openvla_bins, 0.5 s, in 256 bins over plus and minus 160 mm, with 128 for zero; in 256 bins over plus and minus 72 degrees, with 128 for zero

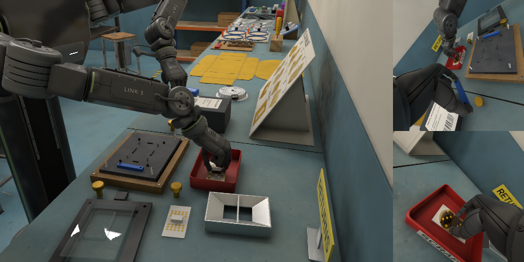R 51 93 783, 1 88 47, 98 8 -16, 13, tips 12 21 104, 13 57 105, 6 38 53, -8 36 47, -18 35 43. L -75 -100 942, 0 88 47, -50 -41 76, 43, tips 13 -1 104, 12 -76 106, 6 -38 53, -8 -36 47, -18 -35 43. Base. Camera 473, -1 -88 -47

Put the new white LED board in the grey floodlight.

119 107 98 128 128 128 47 128 126 128 128 129 128 128 126 133 128 127 132 128 127 131 128 128 128 128 128 128 89 127 128 128 128 128 128 128 128 128 128 128 128 128 128 128 128 128 128
